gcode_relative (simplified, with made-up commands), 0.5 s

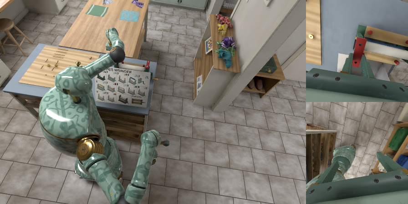R 341 -331 273, 0 0 -100, 0 -100 0, 110. L 374 498 227, -1 0 -100, 87 -49 -1, 23. Base. Camera 188 -564 1219, 27 47 -84, 92 -37 9

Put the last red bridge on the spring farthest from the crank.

T2 G91 G1 X1.3 Y1.3 Z-7.0 A-0.3 B-0.4 C-0.5 S0.0
